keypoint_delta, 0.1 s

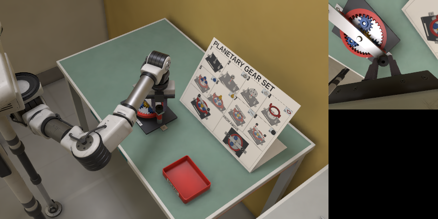R -15 976 854, 0 100 0, 100 0 3, 29. Base. Camera 1932, 0 76 65, 100 0 0

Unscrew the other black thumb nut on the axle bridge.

R501499499531500491469500509
